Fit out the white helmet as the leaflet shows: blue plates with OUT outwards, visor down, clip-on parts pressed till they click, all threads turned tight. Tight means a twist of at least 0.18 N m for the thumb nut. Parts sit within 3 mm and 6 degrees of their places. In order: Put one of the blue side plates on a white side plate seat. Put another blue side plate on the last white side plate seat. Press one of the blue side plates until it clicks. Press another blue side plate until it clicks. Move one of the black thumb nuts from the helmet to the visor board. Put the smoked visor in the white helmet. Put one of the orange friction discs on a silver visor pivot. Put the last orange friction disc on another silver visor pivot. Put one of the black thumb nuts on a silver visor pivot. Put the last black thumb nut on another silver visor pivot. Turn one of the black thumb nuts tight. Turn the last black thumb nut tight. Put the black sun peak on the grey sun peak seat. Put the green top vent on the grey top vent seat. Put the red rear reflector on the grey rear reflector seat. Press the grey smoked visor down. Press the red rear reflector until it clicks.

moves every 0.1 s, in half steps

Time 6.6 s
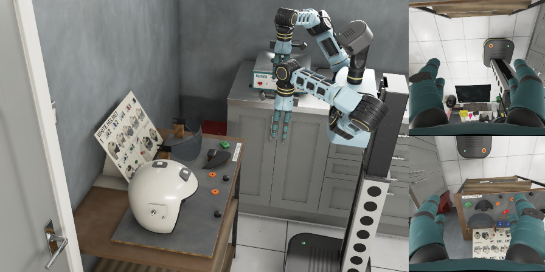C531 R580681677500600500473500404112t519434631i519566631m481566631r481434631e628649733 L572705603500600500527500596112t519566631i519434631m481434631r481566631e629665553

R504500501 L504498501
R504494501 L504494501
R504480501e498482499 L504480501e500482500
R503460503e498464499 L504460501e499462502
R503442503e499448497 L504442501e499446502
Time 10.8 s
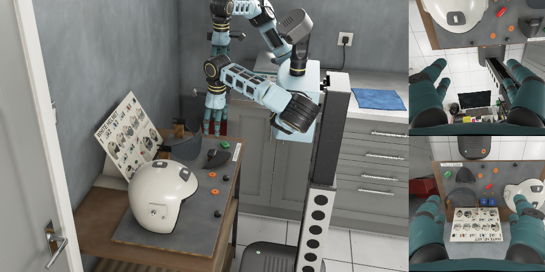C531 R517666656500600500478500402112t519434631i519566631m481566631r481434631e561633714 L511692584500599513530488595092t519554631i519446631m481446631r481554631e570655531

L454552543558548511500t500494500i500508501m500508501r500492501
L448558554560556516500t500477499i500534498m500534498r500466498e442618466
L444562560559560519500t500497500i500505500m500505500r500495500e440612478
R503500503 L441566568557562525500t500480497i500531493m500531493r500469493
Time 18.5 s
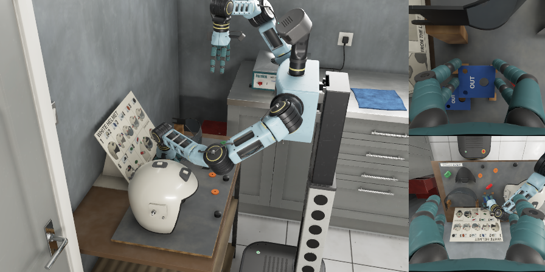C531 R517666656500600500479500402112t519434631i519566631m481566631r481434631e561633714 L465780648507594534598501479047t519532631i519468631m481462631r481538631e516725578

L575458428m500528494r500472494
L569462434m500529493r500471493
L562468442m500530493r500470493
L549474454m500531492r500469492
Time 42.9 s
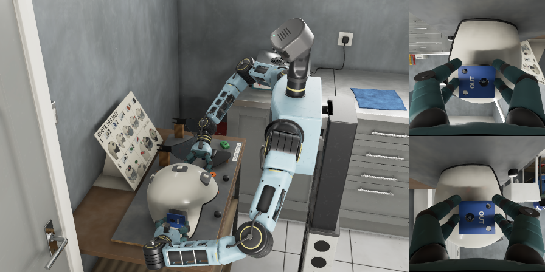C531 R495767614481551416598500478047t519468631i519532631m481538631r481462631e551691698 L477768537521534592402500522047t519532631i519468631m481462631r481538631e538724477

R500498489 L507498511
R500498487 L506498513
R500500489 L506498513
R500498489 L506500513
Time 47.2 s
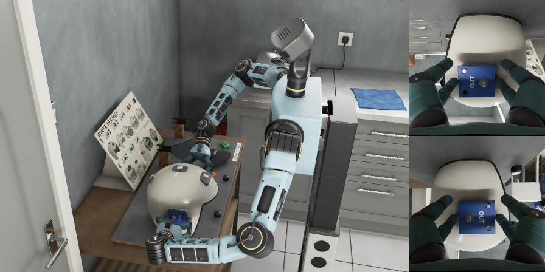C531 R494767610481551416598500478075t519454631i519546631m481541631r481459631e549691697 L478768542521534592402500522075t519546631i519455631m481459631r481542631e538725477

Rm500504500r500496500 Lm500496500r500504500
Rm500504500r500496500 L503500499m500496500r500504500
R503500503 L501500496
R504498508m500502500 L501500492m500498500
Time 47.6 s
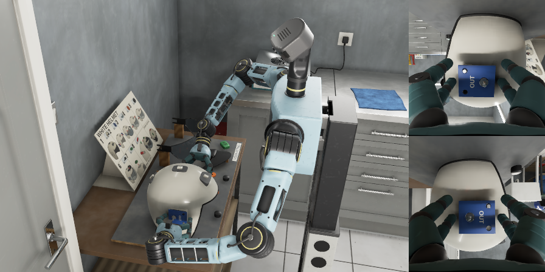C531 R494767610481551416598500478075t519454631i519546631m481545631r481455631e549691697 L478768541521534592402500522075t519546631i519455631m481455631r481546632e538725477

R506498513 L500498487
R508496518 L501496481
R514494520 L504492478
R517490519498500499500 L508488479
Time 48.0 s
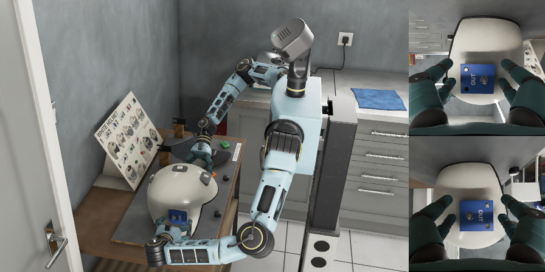C531 R495767613481551416598500478075t519454631i519546631m481546631r481455631e550691698 L478768538521534592402500522075t519546631i519455631m481455631r481546632e538724476

R519488513497500501500 L513484483
R519486505 L515482488
R516486502497500501500 L514484492
R513488498 L512488496502500501500
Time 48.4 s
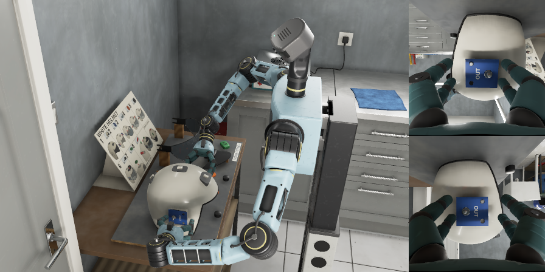C531 R497765614481550416598500478075t519454631i519546631m481546631r481455631e553690700 L480765536521534592402500522075t519546631i519455631m481455631r481546632e540722474

R509492499
hold
R504498501
hold
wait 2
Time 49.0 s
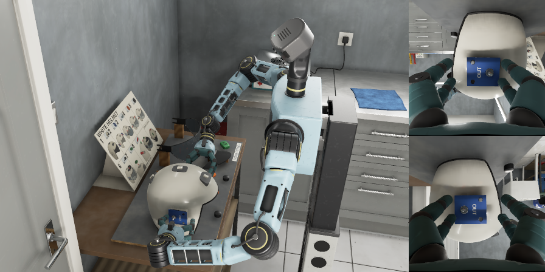C531 R498764614481550415598500478075t519454631i519546631m481546631r481455631e554689700 L480765536521533592402500522075t519546631i519455631m481455631r481546632e541722473

Rt500511500i500489500m500489500r500512500 Lt500488500i500511500m500512500r500489500
hold
Rt500511500i500489500m500489500r500511500 Lt500488500i500511500m500511500r500489500
Rt500512500i500488500m500488500r500512500 Lt500488500i500512500m500512500r500489500
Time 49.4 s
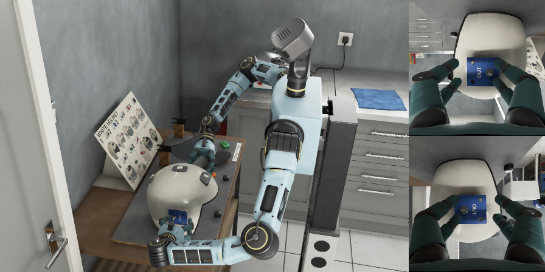C531 R498764614481550415598500478053t519466631i519535631m481535631r481466631e554689700 L480765536521533592402500522051t519533631i519465631m481466631r481535632e541722473

Rt500512500i500488500m500488500r500512500 Lt500488500i500512500m500512500r500488500
Rt500512500i500488500m500488500r500512500 Lt500488500i500512500m500512500r500487500
Rt500513500i500487500m500487500r500513500 Lt500488500i500513500m500513500r500487500
Rt500503499i500493499m500493499r500506499 Lt500495500i500512500m500508500r500488500
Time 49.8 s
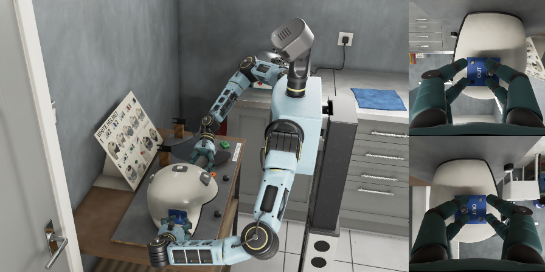C531 R498764614481550415598500478026t519480632i519522632m481522632r481478632e554689700 L480765536521533592402500522025t519519631i519478632m481478632r481523632e541722473

Rt500506498i500490497m500490497r500510497 Lt500495500i500506500m500506500r500493500
Rt500504500i500495500m500495500r500505500 Lt500497499i500504498m500504498r500495498
Rt500506499i500492498m500492498r500508498 Lt500490497i500512495m500513495r500488495
Rt500511496i500484494m500484494r500516494 Lt500496499i500507498m500506498r500493498
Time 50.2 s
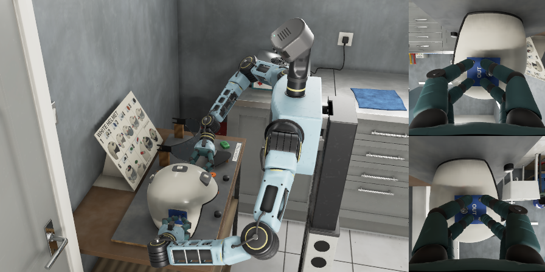C531 R498764614481550415598500478009t519487630i519512630m481512630r481488630e554689700 L480765536521533592402500522005t519511630i519490629m481489629r481511629e541722473

Rt500502499i500496499m500496499r500504499 Lt500493497i500513495m500512495r500487495
Rt500506498i500490496m500490496r500510496 Lt500504501i500495502m500495502r500505502
Rt500495503i500508504m500507503r500492503 Lt500505502i500493503m500494503
hold
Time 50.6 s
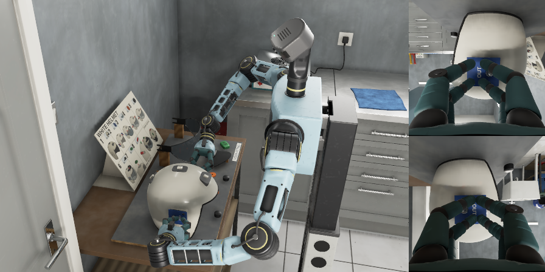C531 R498764614481550415598500478002t519489630i519508629m481509629r481491629e554689700 L480765536521533592402500522008t519513630i519489630m481488630r481512630e541722473

R503498499t500495502r500493503 L504498501t500502501
R501498496 L503498503
R501498492 L504498506
R500498489 L505498510
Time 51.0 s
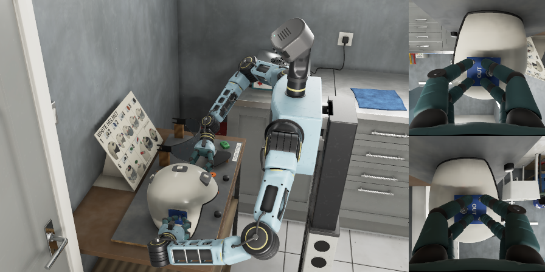C531 R498764613481550415598500478011t519486631i519514631m481514631r481486631e554689700 L481765537521534592402500522011t519514631i519486631m481486631r481514631e541722473

R499500485498500499500 L506498513
R497500484 L507498515498500499500
R497500484 L507498515
R499498485 L506498517
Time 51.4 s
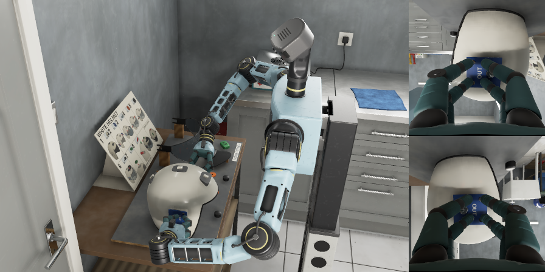C531 R497764611481549415598500478011t519486631i519514631m481514631r481487631e553690699 L481765538521534592402500522011t519514631i519486631m481486631r481513630e541722473

R500498483 L506498517
R499498480 L506498519r500501501
R499498480500500500500m500500501r500498501 L508498520
R499498478 L507500522
Lr500501502
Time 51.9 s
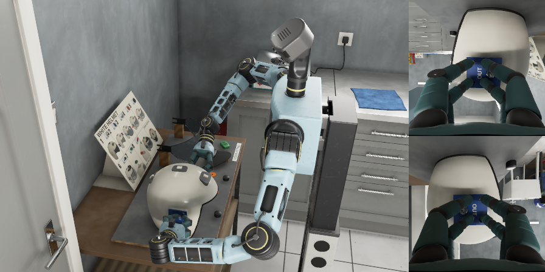C531 R497764611480549415597500477012t519486631i519514631m481514630r481487630e553690699 L481764539520534592402500522011t519514631i519486631m481486630r481514630e541722473

Rm500500502
Rr500498502 Lm500500502
hold
Rr500498502
R497500478m500501502 Lr500502502
Rt500494500i500507500m500508503r500491502
R499500485t500487500i500513500m500517502r500482502 L506500517r500502503
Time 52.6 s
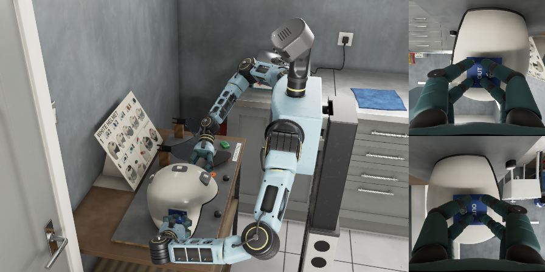C531 R497764611480549415597500478018t519483631i519517631m481513630r481486630e553691699 L481764539520533592402500522011t519514631i519486631m481486631r481514630e541722473

R501498492t500489500m500519502r500480502 L505500510
R505498504m500522503r500478502 L501500496m500499502
R510498519499502497500m500524503r500477502 L498498482
R514500531495506492500r500479501 L495494468m500500501
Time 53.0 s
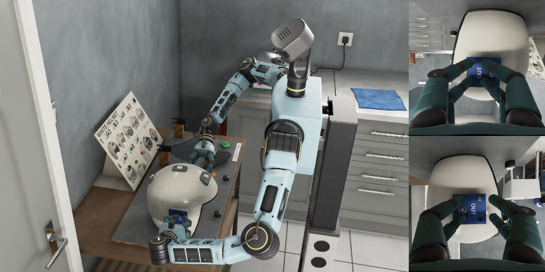C531 R498764612481549415597499477036t519474631i519526631m481533632r481467632e553690700 L481764538521534592402500522011t519514631i519486631m481485632r481514633e541722473

R518502538488510481500m500500499r500495500e522500510 L489486455m500501499r500501500
R522502532478516468500m500493499r500507500 L489480455r500500498
R528502521467522456500m500491499r500510500 L488476464r500499498
R533502508458528446500r500508500 L493478474
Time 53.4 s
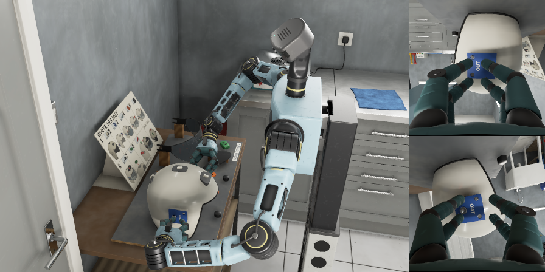C531 R501764616481541411593479470037t519474631i519527631m481529631r481470632e557691701 L479762531521534592402500522011t519514631i519486631m481486631r481514631e540719472

R535502498452532438500 L494482483
R538502490448534434500 L499488491
R540504485446534433500 L499492496
R541504481444532433500
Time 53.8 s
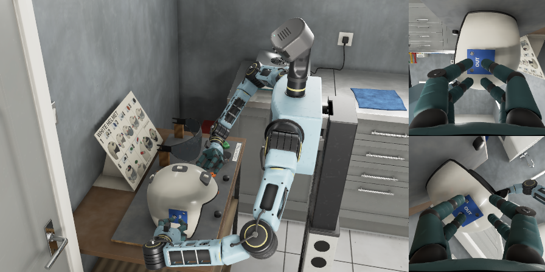C531 R507764615475524406572439466037t519474631i519527631m481527631r481473632e562697702 L478760529521534592402500522011t519514631i519486631m481486631r481514631e540718471

R542506479441532434500
R541506476439530433500e515546488
R539508474439530435500e514546486
R537508473438530437500e513548483
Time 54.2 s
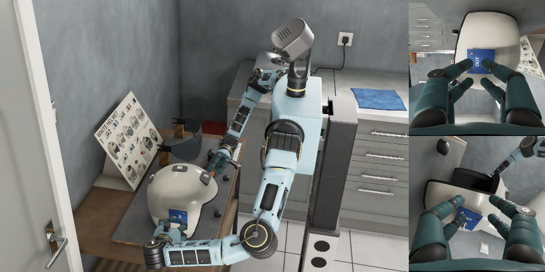C531 R512765612466506406543412479037t519474631i519527631m481527631r481473632e565704701 L478760529521534592402500522011t519514631i519486631m481486631r481514631e539718471

R536510471437530439500e516554480
R537510469437532441500e517558476
R536510466437534441500
R532510465436536442500
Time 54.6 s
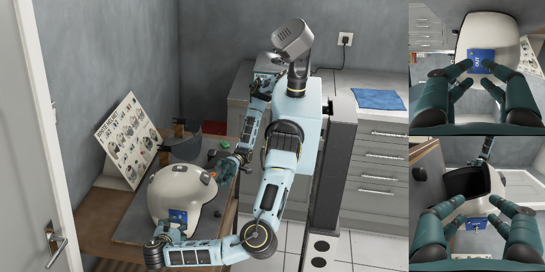C531 R518766606447488416505401511037t519474631i519527631m481527631r481473632e568713697 L478760529521534592402500522011t519514631i519486631m481486631r481514631e539718471

R528512463436536442500
R526514463435538444500
R523514461435540444500
R521514459436542447500
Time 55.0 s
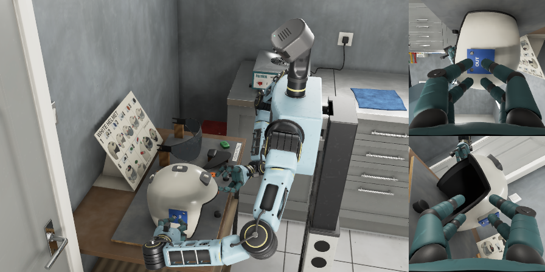C531 R521768601426481435481414547037t519474631i519527631m481527631r481473632e572723691 L478760529521534592402500522011t519514631i519486631m481486631r481514631e539718471

R520514458436546447500e532568437
R516514457438548448500
R515514454441550446500
R512512455443550447500
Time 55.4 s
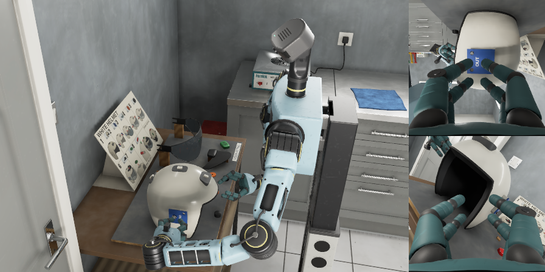C531 R522770594408488463476441577037t519474631i519527631m481527631r481473632e578734680 L478760529521534592402500522011t519514631i519486631m481486631r481514631e539718471

R510512455443552445500
R508510456446554444500
R505510457448556445500e539544404
R504510459450556444500e536536400
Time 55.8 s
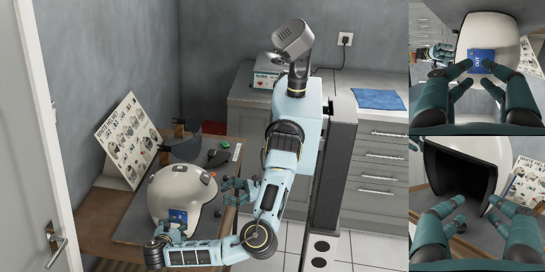C531 R523773588401511492489473596037t519474631i519527631m481527631r481473632e585742667 L478760529521534592402500522011t519514631i519486631m481486631r481514631e539718471

R501508462453556442500e533530399
R496510469459552444500
R490514475463546450500
R482520485472536460500
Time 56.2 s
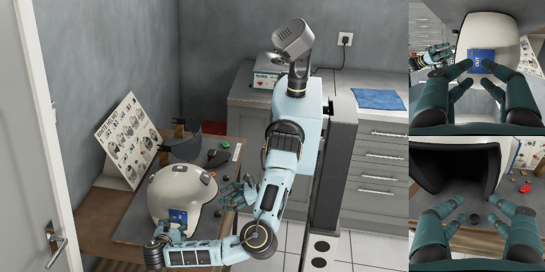C531 R522775584408537512510493599037t519474631i519527631m481527631r481473632e590747651 L478760529521534592402500522011t519514631i519486631m481486631r481514631e539718471

R477522492481528472500
R477522500489516483500
R480518503495508492500
R485510505
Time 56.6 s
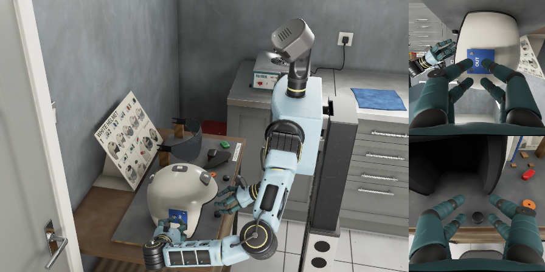C531 R519779583415550519522500598037t519474631i519527631m481527631r481473632e590747645 L478760529521534592402500522011t519514631i519486631m481486631r481514631e539718471

hold
R499500502
R502500501
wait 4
L503498503
hold
hold
L501498503
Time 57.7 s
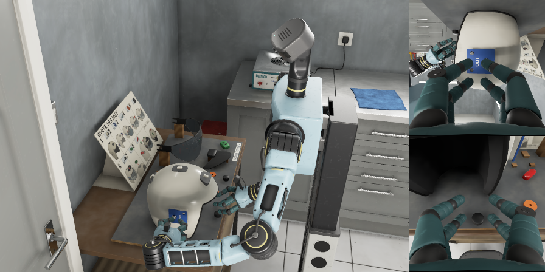C531 R518779583416550519522500598037t519474631i519527631m481527631r481473632e590748645 L478760529521534592402500522011t519514631i519486631m481486631r481514631e539718471

hold
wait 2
R499504502
R496510505
R492520505
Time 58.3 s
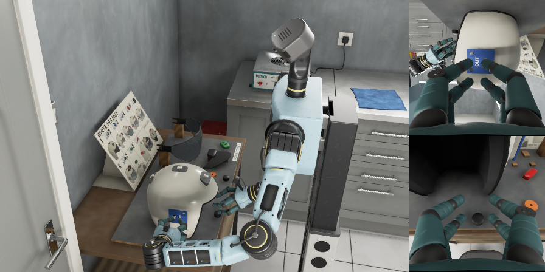C531 R517780583416550519522500598037t519474631i519527631m481527631r481473632e589748645 L478760529521534592402500522011t519514631i519486631m481486631r481514631e539718471

R491526507
R491532507
R492534505
R496530505
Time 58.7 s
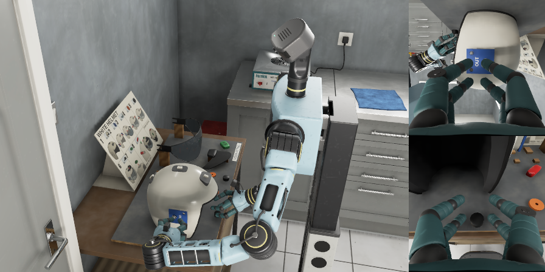C531 R515785584415550519522500598037t519474631i519527631m481527631r481473632e589748645 L478760529521534592402500522011t519514631i519486631m481486631r481514631e539718471

R499524502e490500498
R502516501
R502510501
hold
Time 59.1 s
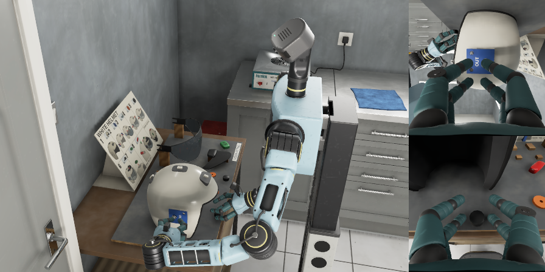C531 R515788584415550519522500598037t519474631i519527631m481527631r481473632e587748644 L478760529521534592402500522011t519514631i519486631m481486631r481514631e539718471

hold
hold
R502500501
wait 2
Rt500505500i500495500m500490500r500506500
hold
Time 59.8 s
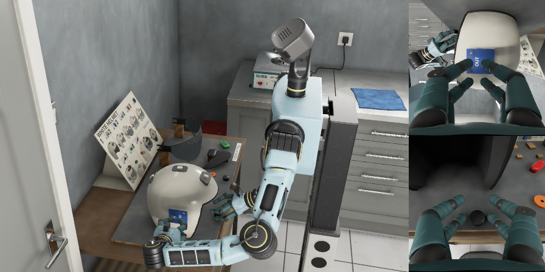C531 R515788584416550519522500598035t519475631i519526631m481525631r481474632e587748644 L478760529521534592402500522011t519514631i519486631m481486631r481514631e539718472

Rt500505500i500495500m500495500r500506500
Rt500505500i500495500m500496500r500506500
Rt500505500i500495500m500499500r500501499
Rt500503499i500493498m500492498r500508497
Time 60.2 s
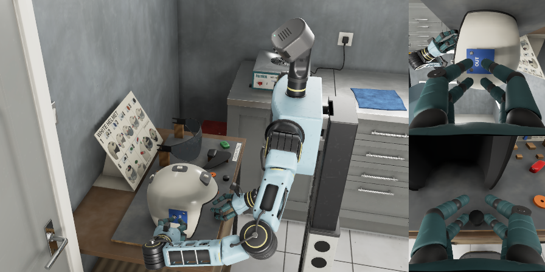C531 R515788584416550519522500598023t519481631i519520631m481520631r481479632e587748644 L478760529521534592402500522011t519514631i519486631m481486631r481514631e539718472

Rt500512495i500480492m500477491r500523491
Rt500519490i500469483m500466481r500535482
Rt500517491i500473484m500465480r500535481
Rt500492504i500513506m500499500r500503500
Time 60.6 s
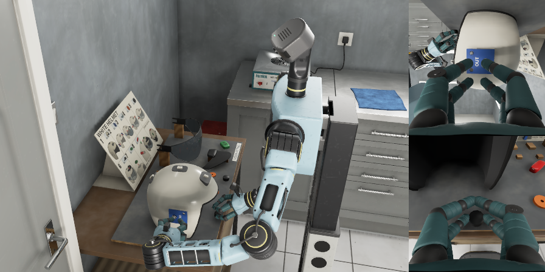C531 R515788584416550519522500598000t519492626i519503625m481517631r481480631e587748644 L478760529521534592402500522011t519514631i519486631m481486631r481514631e539718472

Rt500490505i500515506r500504500
Rr500505500
Rm500497500r500506500
Ri500503501m500496499r500507499
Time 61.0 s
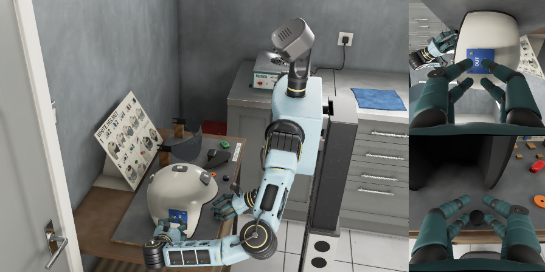C531 R515788584416550519522500598017t519483631i519516630m481520632r481480632e587748644 L478760529521534592402500522011t519514631i519486631m481486631r481514631e539718472

Rt500501500i500500501m500495499
Rt500501500m500494498r500507498
Rm500493498r500508498
Rm500492498r500508497
R501500503m500492498r500509497
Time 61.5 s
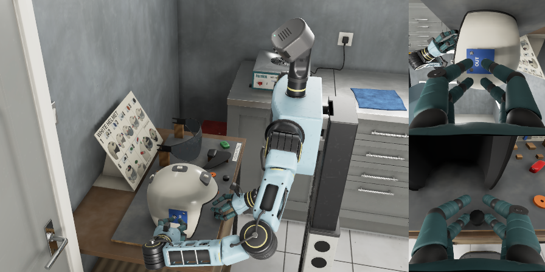C531 R515788584416550519522500598017t519484631i519517631m481520632r481481632e587748644 L478760529521534592402500522011t519514631i519486631m481486631r481514631e539718472

Rm500491498
Rm500490497r500509497
Rr500510497
Rm500489497r500510496
Rm500489496r500511496
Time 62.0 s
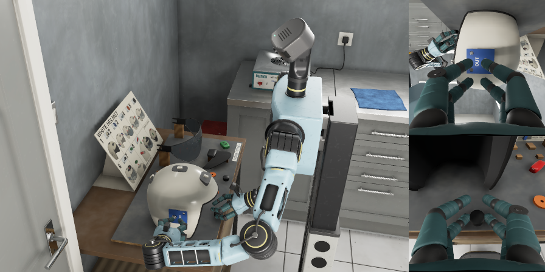C531 R515788584416550519522500598017t519484631i519516631m481520632r481481632e587748644 L478760529521534592402500522011t519514631i519486631m481486631r481514631e539718472

Rm500488496
Rm500487496
R502494501m500487496r500512496
R504488501
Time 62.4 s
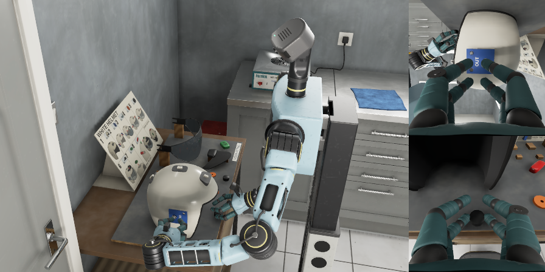C531 R515788584416550519522500598017t519484631i519516631m481519632r481481632e587748644 L478760529521534592402500522011t519514631i519486631m481486631r481514631e539718472

R510478502m500486495r500513495
R518470504499500502500
R530462517499500504500m500485495r500514495
R538460535499498508500m500485495
